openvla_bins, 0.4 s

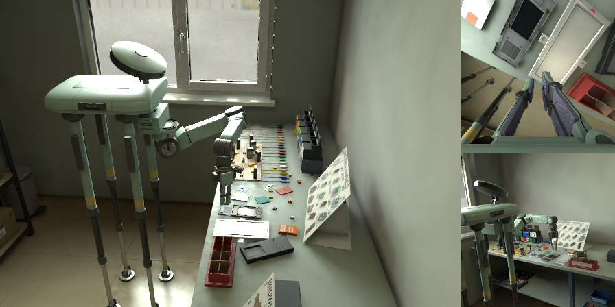R -29 196 1613, 0 89 45, 42 41 -81, 15. Base. Camera 1809, 0 -89 -46

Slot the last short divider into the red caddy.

141 86 208 129 78 102 32 128 128 128
